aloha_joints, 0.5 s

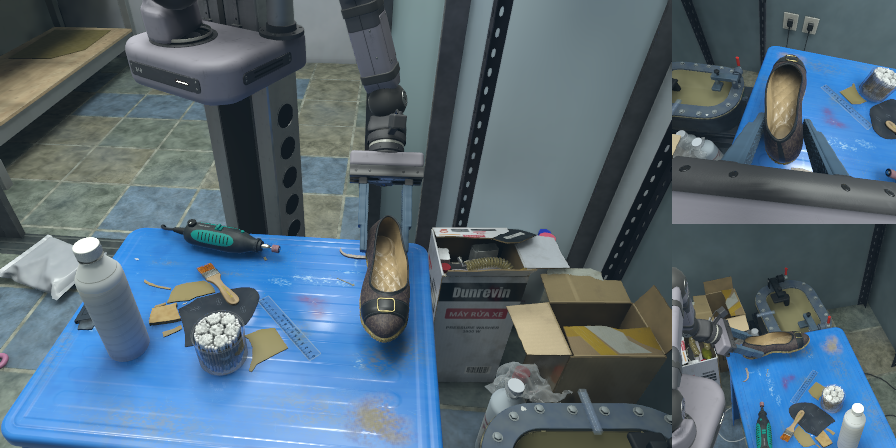R joints -105 66 96 91 -50 156, 138 501 72, 69 38 -62, 49 -87 1, 59. Torso joints 612. Camera 710 777 620, -66 -43 -62, -54 84 -1
[-1.841, 1.145, 1.682, 1.590, -0.873, 2.725, 0.46, 0.612]

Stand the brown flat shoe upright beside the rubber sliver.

[-1.892, 1.239, 1.616, 1.573, -0.875, 2.761, 0.39, 0.612]
